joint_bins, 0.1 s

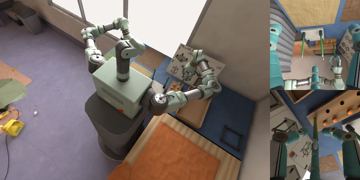R joints 84 39 -83 83 -132 112 64, 570 -253 967, 0 0 -100, -54 84 0, 36, tips 0 -25 147, 22 13 146, -23 13 146. L joints 73 59 -63 103 -101 103 31, 453 231 1041, -10 -54 -84, 93 26 -27, 142, tips 0 82 147, 71 -41 147, -71 -41 147. Torso joints 403. Base. Camera -314 -267 1875, 47 26 -85, 58 -81 7

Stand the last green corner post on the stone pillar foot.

128 128 128 128 128 128 128 65 128 128 128 128 128 128 128 128 128 128 128 128 128 128 128 128 255 128 128 128 128 128 128 128 128 128 128 128 128 128
